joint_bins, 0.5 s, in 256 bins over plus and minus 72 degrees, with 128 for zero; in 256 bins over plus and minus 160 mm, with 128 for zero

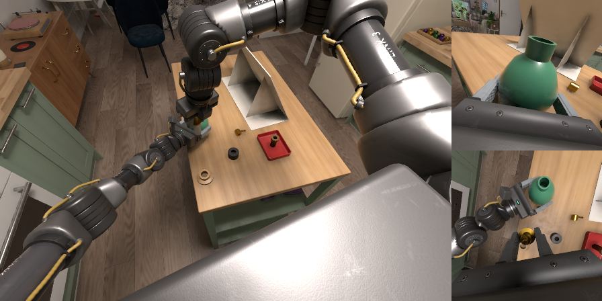R joints 105 21 -107 109 -69 -7 -19, 546 -119 209, 29 9 -95, 28 -96 0, 32. L joints 51 -4 -80 41 1 12 -129, 683 -158 46, 53 -82 -22, -84 -54 0, 92. Torso joints 827. Base. Head -24 55. Camera 116 -30 652, 53 -24 -82, -41 -91 0

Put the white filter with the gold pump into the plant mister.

128 122 122 81 134 144 99 0 128 128 128 129 128 127 128 189 127 128 128 128 128 128
